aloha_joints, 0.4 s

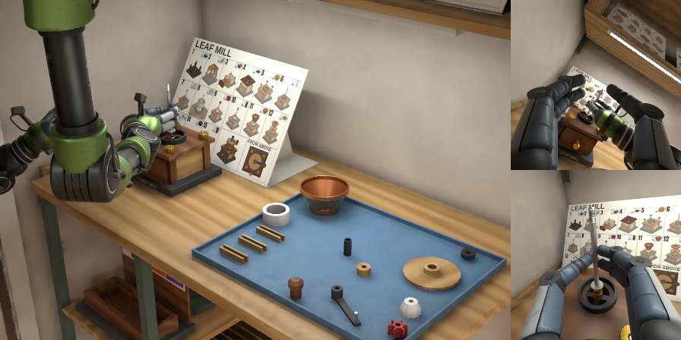R joints -37 -4 82 115 -22 -29, 545 118 181, 96 29 0, 29 -95 3, 4, tips 0 -12 145, 12 10 146, -12 9 147. L joints -3 -40 97 152 -75 -55, 334 182 247, 92 12 37, -6 -89 45, 30, tips 0 24 145, 12 -23 146, -12 -23 146. Torso joints 783. Base. Camera -571 -1283 880, 64 63 -44, 70 -72 -3
[-0.054, -0.701, 1.687, 2.660, -1.303, -0.954, 0.24, 0.000, 0.024, 0.145, 0.012, -0.023, 0.146, -0.012, -0.023, 0.146, -0.646, -0.067, 1.440, 2.010, -0.389, -0.503, 0.03, 0.000, -0.012, 0.145, 0.012, 0.010, 0.146, -0.012, 0.009, 0.147, 0.783, 0.000, 0.000, 0.000]

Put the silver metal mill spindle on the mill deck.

[-0.054, -0.701, 1.687, 2.660, -1.303, -0.954, 0.24, 0.000, 0.024, 0.145, 0.012, -0.023, 0.146, -0.012, -0.023, 0.146, -0.644, -0.063, 1.418, 2.044, -0.399, -0.540, 0.00, 0.000, -0.005, 0.143, 0.012, 0.005, 0.145, -0.012, 0.002, 0.145, 0.783, 0.000, 0.000, 0.000]
